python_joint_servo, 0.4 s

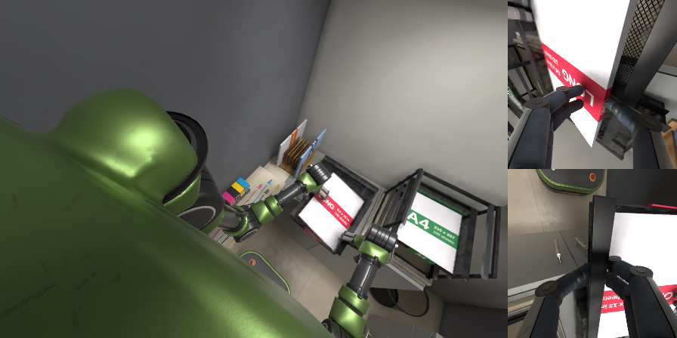R joints -7 0 100 -17 -95 -90, 483 -146 109, 5 41 -91, -13 91 40, 0, tips 0 -7 143, 12 10 143, -12 7 145. L joints -15 9 96 -13 -94 -66, 571 60 155, 30 -49 -82, -2 86 -52, 26, tips 0 23 145, 12 -21 146, -12 -20 147. Torso joints 750. Base. Camera 85 49 942, 39 38 -84, 70 -72 0
right.servo_j([-0.126, 0.002, 1.751, -0.288, -1.653, -1.566])
right.gripper.move(0.000)
right.move_thumb(0.000, -0.007, 0.143)
right.move_index(0.012, 0.010, 0.143)
right.move_middle(-0.012, 0.007, 0.145)
left.servo_j([-0.259, 0.156, 1.667, -0.229, -1.648, -1.156])
left.gripper.move(0.026)
left.move_thumb(0.000, 0.023, 0.145)
left.move_index(0.012, -0.021, 0.146)
left.move_middle(-0.012, -0.020, 0.147)
torso.move(0.750)
base.move(0.000, 0.000, 0.000)

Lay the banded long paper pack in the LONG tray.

right.servo_j([-0.125, 0.002, 1.752, -0.285, -1.654, -1.568])
right.move_thumb(0.000, 0.012, 0.134)
right.move_index(0.012, -0.009, 0.132)
right.move_middle(-0.012, -0.013, 0.133)
left.servo_j([-0.232, 0.146, 1.677, -0.244, -1.644, -1.184])
left.gripper.move(0.033)
left.move_thumb(0.000, 0.028, 0.144)
left.move_index(0.012, -0.024, 0.147)
left.move_middle(-0.012, -0.023, 0.147)
